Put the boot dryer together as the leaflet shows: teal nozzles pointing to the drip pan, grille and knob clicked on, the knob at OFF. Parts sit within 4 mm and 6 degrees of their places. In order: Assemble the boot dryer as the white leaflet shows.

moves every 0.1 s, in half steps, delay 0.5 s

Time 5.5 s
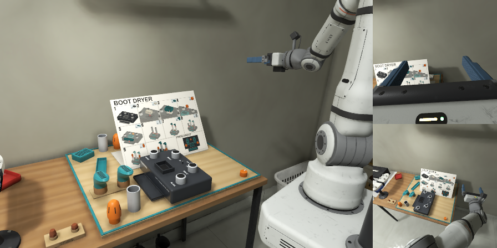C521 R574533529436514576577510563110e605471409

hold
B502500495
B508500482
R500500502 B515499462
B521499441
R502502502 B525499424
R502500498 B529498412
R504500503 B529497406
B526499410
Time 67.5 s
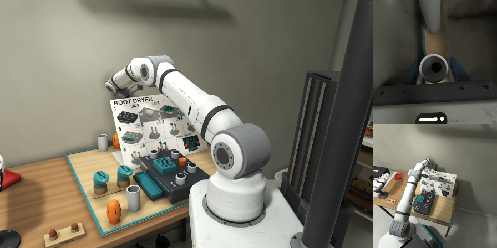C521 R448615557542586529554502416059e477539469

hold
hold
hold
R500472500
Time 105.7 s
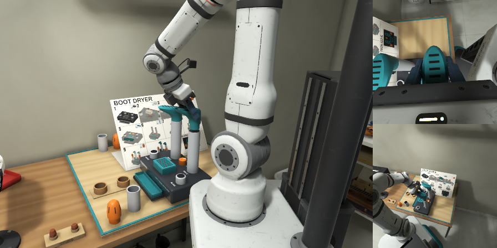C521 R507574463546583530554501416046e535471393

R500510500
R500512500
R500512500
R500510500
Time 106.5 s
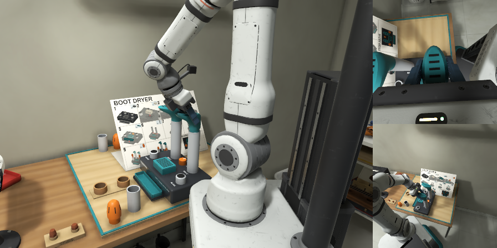C521 R507579463546583531554501416046e532472395

hold
R500502500
hold
R500502500500500500516
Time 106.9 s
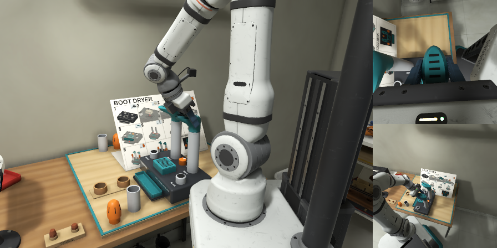C521 R507581463546583531554501416046e531472397

hold
R500500500
hold
hold
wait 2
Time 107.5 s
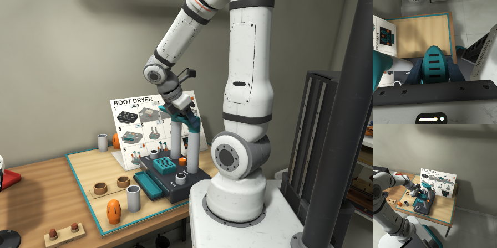C521 R507581463546583531554501416046e531472397

hold
R495476497
R489452492
R476430479500496500500
R460426465500492498500
R444440454500486498500
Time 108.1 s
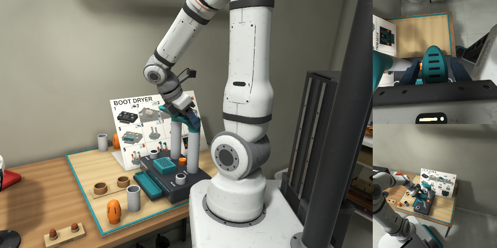C521 R507581463546583531554501416062e531472397

R436466444500482498500
R436510444500478498500
R440548446500476498500
R443576451502472498500
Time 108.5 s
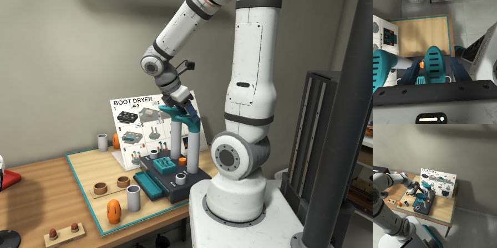C521 R504573461546583532555502417062e535471393

R446586454502470498500
R448590454500468498500
R448590454500470500500
R448590454502470500500
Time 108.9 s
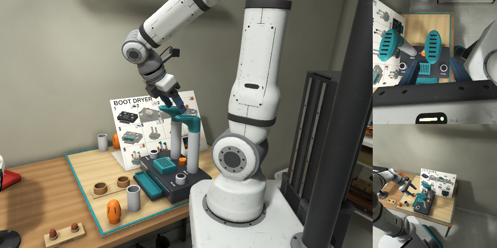C521 R491567449542582539567501425062e536471393

R448588454502470500500
R448590454500470500500
R448590454500474500497
R452586457500478500500
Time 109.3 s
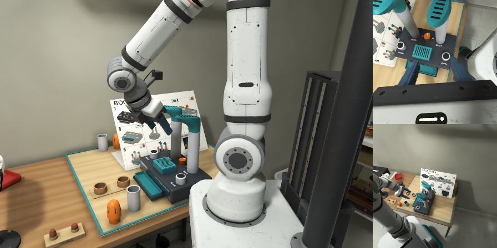C521 R479584440534581548581501441062e521472396

R457580462500482500500
R470570475500486500500
R482554488500492502500
R493530496500496502500
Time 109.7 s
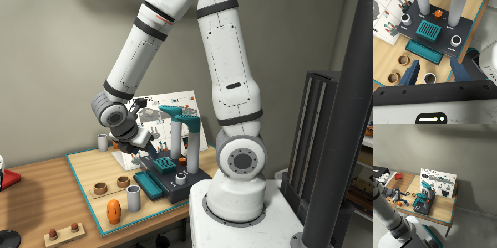C521 R468602430524580555591501459062e500478395

hold
hold
hold
R502518509
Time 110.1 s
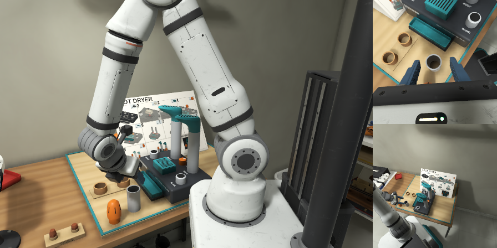C521 R460617424518579558595501469059e483486391

R505536515
R508548522
R507548524
R506542520
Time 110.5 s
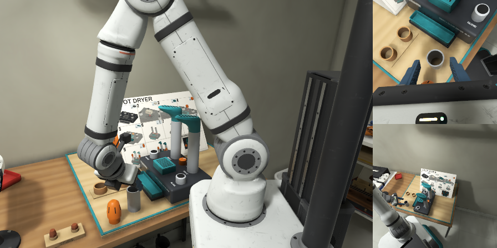C521 R460620424517579559595502470059e482486391

R503532515
R503518507
R502506502
hold
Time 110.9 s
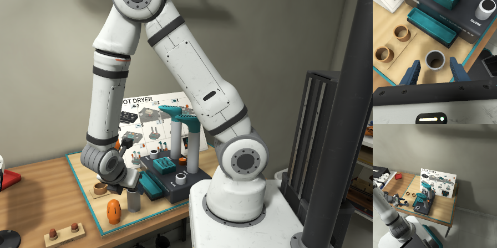C521 R460626426517579558595501470059e476490392

R500500500498500500471
hold
R500498500500500500500
hold
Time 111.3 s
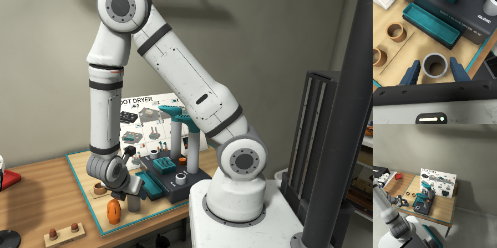C521 R461633430517579558595501470059e469496395

R500500500
hold
hold
hold
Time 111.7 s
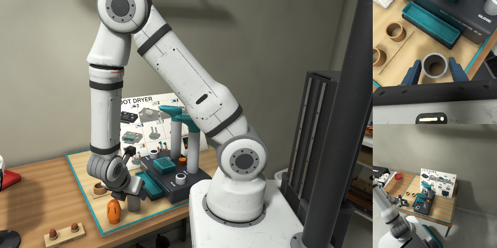C521 R461633430517580558595501470046e470495395

R509480504500504500500
R521460508500510500500
R539446516500522500500
R552444523500532500500
R552448523500536500500
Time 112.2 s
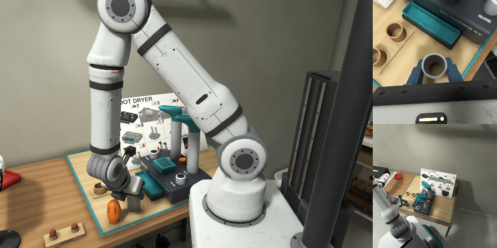C521 R461633430517580558595501470041e469495395

R551454521500538498500
R549458518500538498500
R547460518500538498500
R549464520500538500500
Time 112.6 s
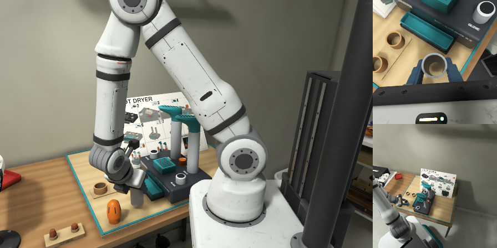C521 R466626431521580557593501463041e476490397

R549466520500538500500
R551468521500538500500
R555470522500538498500
R562480525502536498500
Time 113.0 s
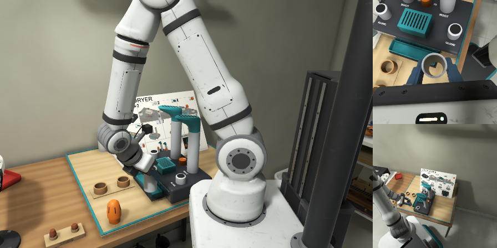C521 R476617436535580549580501440041e488483401

R564494528502534498500
R550508523500524500500
R534516515500514500500
R515514507
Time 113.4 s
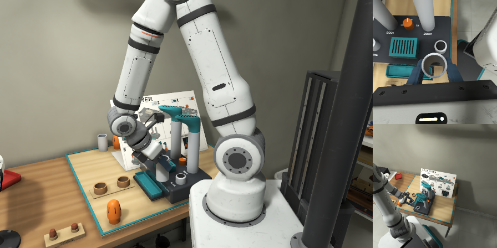C521 R488609440548580536558501419041e500479406

R506506501500502500500
R500500500
hold
hold
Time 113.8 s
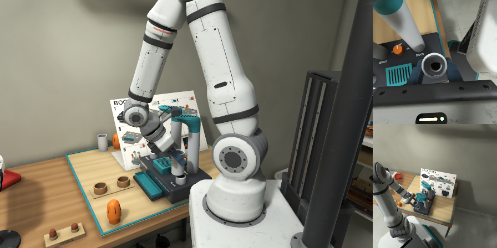C521 R499608445554580525540501408041e503478411

R498504502502500498500
R498506502
R498510500
R498510500
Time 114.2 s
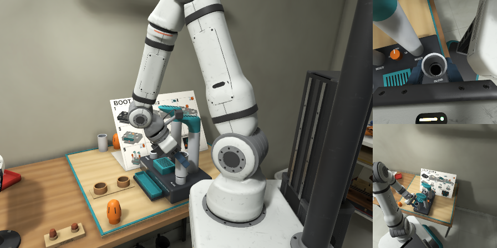C521 R501610446555580524539501408041e502479412

R500512500
R500512500
R500512500
R500512500
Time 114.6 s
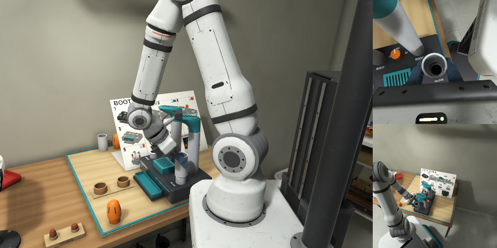C521 R500611446556579525539502408041e501479413

R500510500
R500510500
R500510500
R500512500
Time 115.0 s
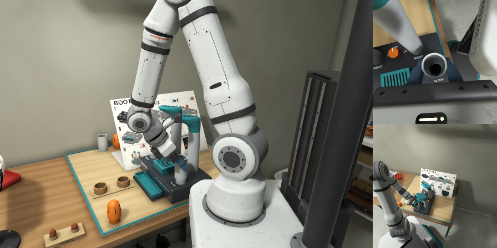C521 R500613446556579525539502408041e498481414

R500512500
R500510500
R500506500
hold
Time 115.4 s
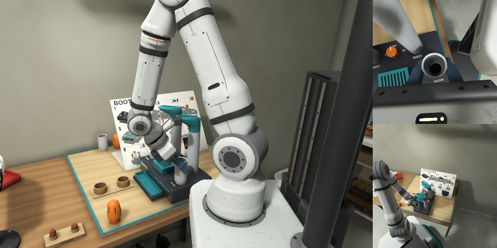C521 R500615446555579525539502408041e496482415

hold
R500500500500500500512
hold
hold
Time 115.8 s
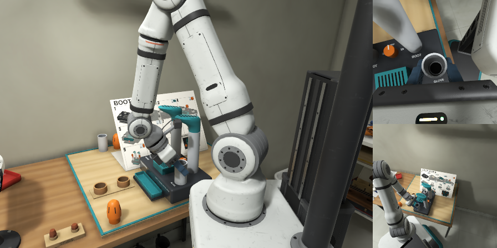C521 R500618446556579525539502408041e494483417

hold
hold
hold
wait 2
R494474499
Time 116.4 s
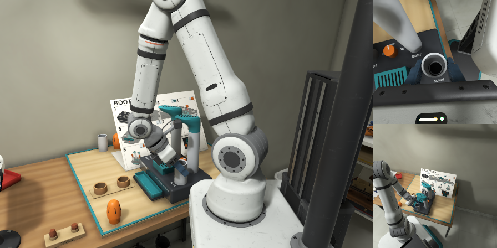C521 R500618446555580525539502408052e493483417

R484446497
R468420497500498500500
R455408501500494498500
R441402506500492498500
R437404507500490498500
R434406511500488498500
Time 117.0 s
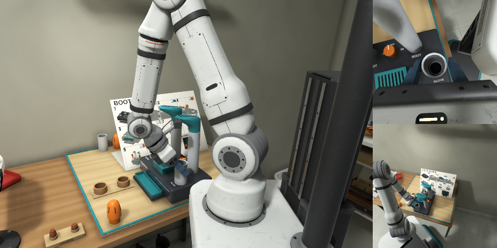C521 R499614446555579525539502408053e498481413

R430408514501486496506
R422414520501484496500
R414428529503484496500
R407454544503484496500
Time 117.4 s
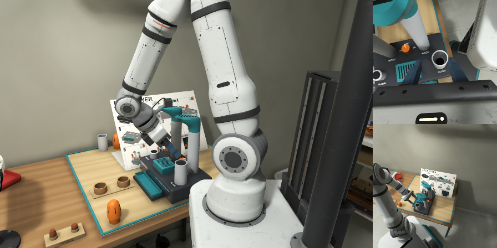C521 R490596446555579527543502410053e509475405

R405482556503484496500
R407516564503482496500
R414540570503480496500
R418552571503480496500
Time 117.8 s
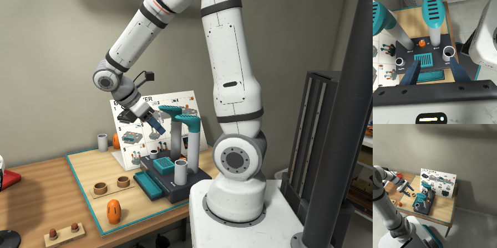C521 R477579449553578533551501414059e512474403

R419556573502480498500
R420556571502480498500
R420558571504480499500
R420558571504482499500
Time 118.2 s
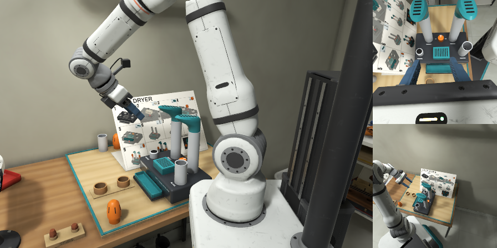C521 R459574459551576540560502420059e500478407

R420558571504482499500
R421556575502482498500
R424556578502480498500
R430556581504482501500
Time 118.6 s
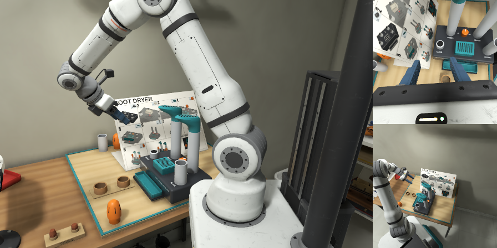C521 R441586476547574548571501430059e481491418

R433556584504484501500
R436554589504484501500
R440552592502484500500
R447550589502486500500
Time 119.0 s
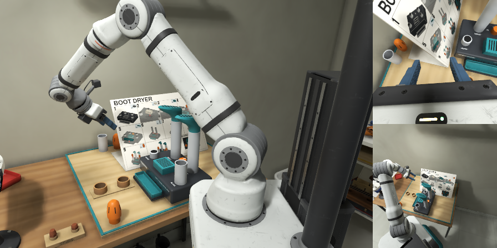C521 R425597491542572555579501439059e468504426

R454548584502490500500
R465546568502492500500
R479540551502494500500
R492524527
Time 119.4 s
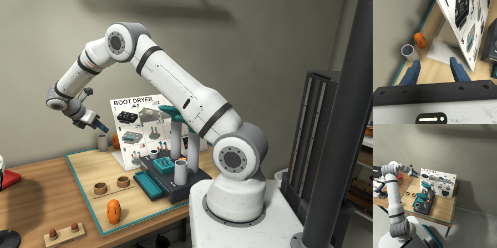C521 R411607509536571561586501448059e459521436

hold
R500500502
hold
R500504502
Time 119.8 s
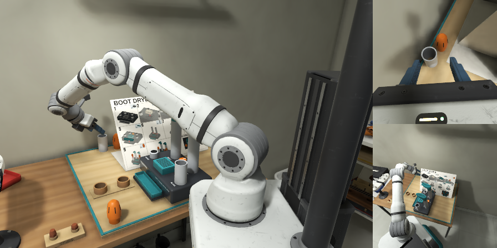C521 R403617524532570563588501453059e455536443

R504516509
R509530516
R512542523
R513548525502500500500
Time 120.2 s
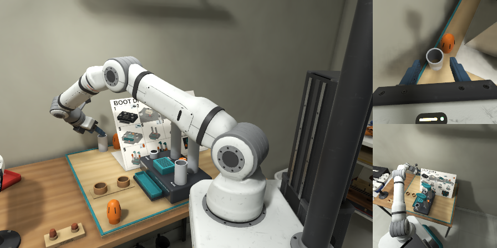C521 R403618526531570564589502454059e455538444

R513548525
R513546525
R510536520
R507528516
